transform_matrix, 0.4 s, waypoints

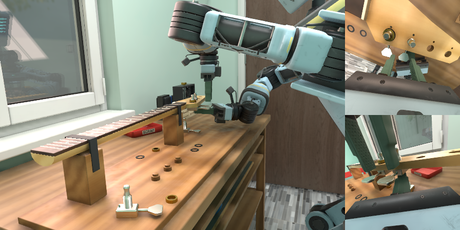R 535 80 98, 71 70 11, 70 -72 1, 0. L 489 72 150, 3 1 -100, 39 -92 0, 40. Base. Camera 8 975 286, 57 -80 -19, -82 -58 -5
right matrix: -0.081 0.699 0.711 0.535 -0.070 -0.715 0.695 0.080 0.994 0.007 0.107 0.098; gripper: 0.000
left matrix: 0.918 0.395 0.026 0.489 0.395 -0.919 0.011 0.072 0.028 0.000 -1.000 0.150; gripper: 0.040
base: 0.000 0.000 0.000

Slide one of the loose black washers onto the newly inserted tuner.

right matrix: -0.090 0.698 0.710 0.534 -0.078 -0.716 0.694 0.080 0.993 0.007 0.118 0.100
left matrix: 0.734 0.668 0.119 0.412 0.655 -0.744 0.136 0.212 0.179 -0.022 -0.984 0.137
